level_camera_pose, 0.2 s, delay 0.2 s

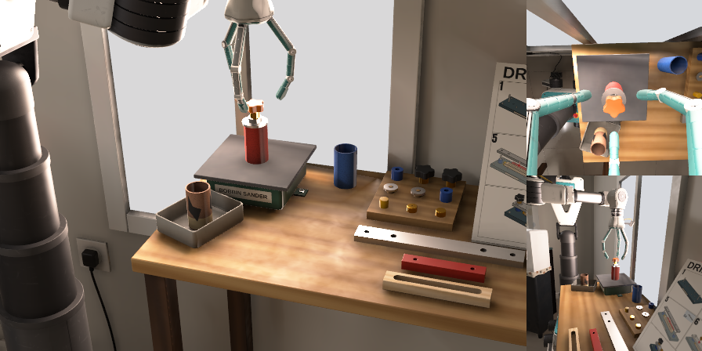R -37 589 1404, 1 100 0, 62 -1 -78, 79, tips 0 -46 200, 40 23 199, -39 23 199. Camera 777, -2 47 88, 100 3 0
R491647601501600500562499422079t500500500i500500500m500500500

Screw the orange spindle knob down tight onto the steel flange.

R492634599524597510561493421080i501500500m499500500
